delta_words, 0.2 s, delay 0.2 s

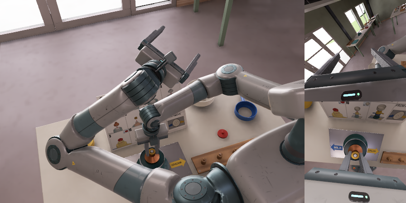R -20 1174 674, 0 100 -1, 96 0 27, 31. L 72 610 727, 43 21 88, 78 41 -47, 128. Camera 2130, -1 77 63, 100 2 0

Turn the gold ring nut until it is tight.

R away 2 tipaway 1 cw 59 tipright 1 close 31 L right 0 tipaway 0
